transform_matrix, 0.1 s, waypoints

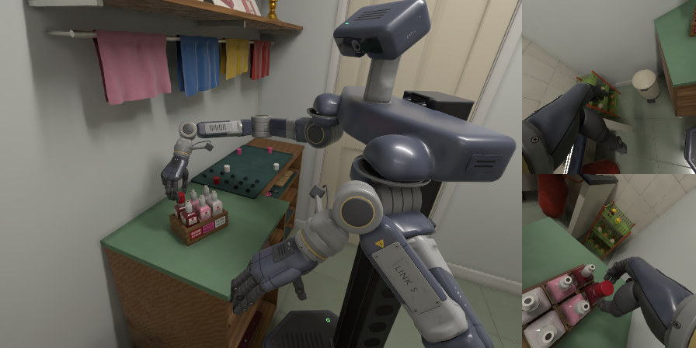R 583 -222 166, 0 0 -100, 35 94 0, 39, tips 15 20 124, 24 74 126, 6 74 125, -10 40 66, -22 39 60. L 293 293 264, 0 0 -100, -100 0 0, 96, tips 15 12 123, 21 -106 124, 4 -106 125, -13 -107 122, -28 -104 102. Base. Camera 343 619 678, -6 -89 -45, -100 5 4
right matrix: -0.937 0.350 -0.004 0.583 0.350 0.937 0.001 -0.222 0.004 -0.001 -1.000 0.166; gripper: 0.039; thumb: 0.015 0.020 0.124; index: 0.024 0.074 0.126; middle: 0.006 0.074 0.125; ring: -0.010 0.040 0.066; little: -0.022 0.039 0.060
left matrix: 0.000 -1.000 -0.001 0.293 -1.000 0.000 0.001 0.293 -0.001 0.001 -1.000 0.264; gripper: 0.096; thumb: 0.015 0.012 0.123; index: 0.021 -0.106 0.124; middle: 0.004 -0.106 0.125; ring: -0.013 -0.107 0.122; little: -0.028 -0.104 0.102
base: 0.000 0.000 0.000

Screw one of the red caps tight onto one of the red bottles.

right matrix: -0.996 -0.093 0.000 0.583 -0.093 0.996 -0.007 -0.221 0.000 -0.007 -1.000 0.165; gripper: 0.040; index: 0.024 0.074 0.125; middle: 0.006 0.075 0.125; little: -0.021 0.039 0.059
left matrix: 0.000 -1.000 -0.003 0.293 -1.000 0.000 -0.002 0.294 0.002 0.003 -1.000 0.264
